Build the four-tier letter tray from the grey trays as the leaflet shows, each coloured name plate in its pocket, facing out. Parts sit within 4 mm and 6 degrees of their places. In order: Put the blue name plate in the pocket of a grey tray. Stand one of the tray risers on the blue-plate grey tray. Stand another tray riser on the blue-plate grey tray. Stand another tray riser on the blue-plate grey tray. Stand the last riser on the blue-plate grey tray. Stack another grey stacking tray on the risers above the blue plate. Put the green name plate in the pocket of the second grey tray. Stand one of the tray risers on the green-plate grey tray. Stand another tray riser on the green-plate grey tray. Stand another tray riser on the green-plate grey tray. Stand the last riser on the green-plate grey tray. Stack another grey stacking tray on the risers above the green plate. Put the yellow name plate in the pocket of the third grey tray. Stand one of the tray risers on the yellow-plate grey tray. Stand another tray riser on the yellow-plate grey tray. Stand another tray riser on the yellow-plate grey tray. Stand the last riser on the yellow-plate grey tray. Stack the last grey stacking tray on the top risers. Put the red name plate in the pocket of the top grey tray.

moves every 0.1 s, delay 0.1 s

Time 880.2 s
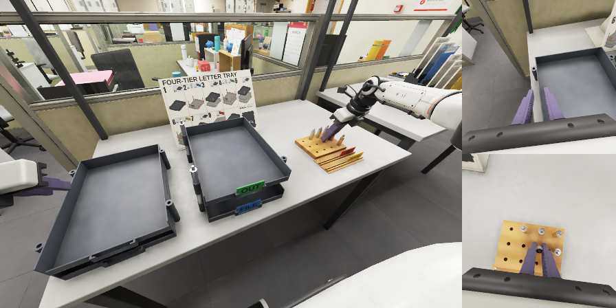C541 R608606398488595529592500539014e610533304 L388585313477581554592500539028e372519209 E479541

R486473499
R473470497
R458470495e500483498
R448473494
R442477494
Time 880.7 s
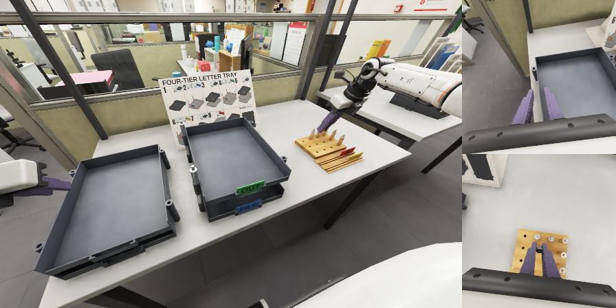C541 R596591397488595529592500539014e611527303 L388585313477581554592500539028e372519209 E479541

R439481493
R437483493
R438483493
R438482494
R439481494e472483514
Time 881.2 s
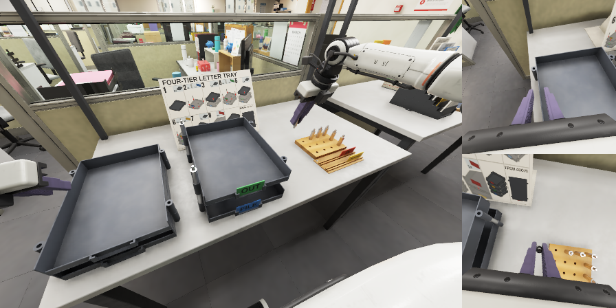C541 R563580393488595529592500539014e604521307 L388585313477581554592500539028e372519209 E479541

R439479493e470482512
R443478493e468483511
R449479494
R459485496
R472495498
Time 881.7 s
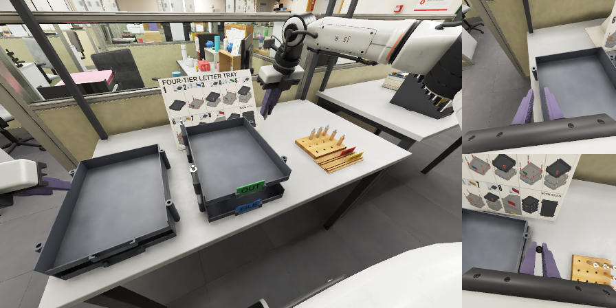C541 R531569390488595529592500539014e587511313 L388585313477581554592500539028e372519209 E479541

R484504499
R494510499
R499510499
hold
hold
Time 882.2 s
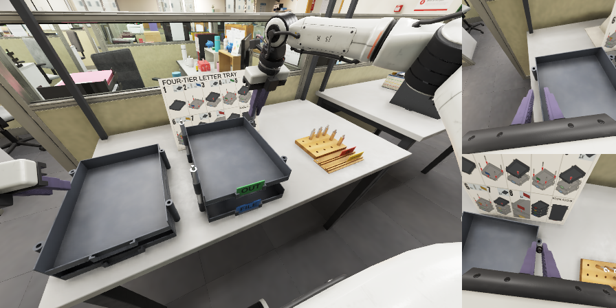C541 R522570389488595529592500539014e582511315 L388585313477581554592500539028e372519209 E479541

hold
hold
hold
R497501506
R495502512
R495504511
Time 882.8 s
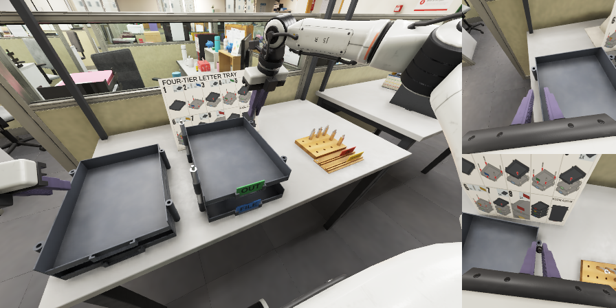C541 R521571391488595529592500539014e581512316 L388585313477581554592500539028e372519209 E479541

R497505506
R499507502
R500508501
R500509501
R500509500
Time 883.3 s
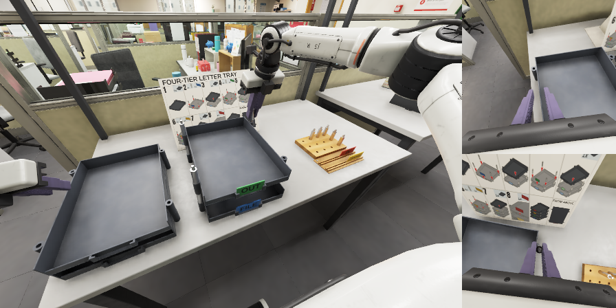C541 R520575393488595529592500539014e578513317 L388585313477581554592500539028e372519209 E479541

R500507500
hold
hold
hold
hold
R500501500500500500514
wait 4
